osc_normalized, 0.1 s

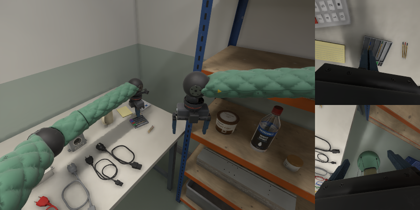R 631 -118 232, 0 0 -100, 0 -100 0, 110. L 965 144 43, 0 0 -100, -83 -56 0, 2. Camera 154 1 695, 81 2 -58, 2 -100 0

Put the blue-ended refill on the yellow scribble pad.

[0.000, 0.000, 0.000, 0.000, 0.000, 0.000, -1.00, 0.000, 0.000, 0.000, 0.000, 0.000, 0.000, 0.90]
